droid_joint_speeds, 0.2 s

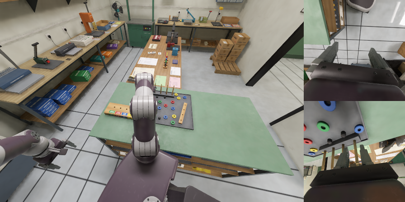R joints 63 33 48 58 -59 18 80, 268 -719 109, 0 -57 -82, 100 0 0, 34. L joints -25 30 3 102 0 45 31, 435 13 212, 0 0 -100, -11 99 0, 94. Torso joints 751. Base. Head -65 50. Camera -25 -72 802, 27 -58 -77, -90 -43 0

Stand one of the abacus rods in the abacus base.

[0.08, 0.42, -0.41, -0.08, 0.26, 0.01, -0.33, 0.70, 0.00, 0.00, 0.00, 0.00, 0.00, 0.00, 0.01, 0.00, 0.000, 0.000, 0.000, 0.00, 0.00, 0.00]
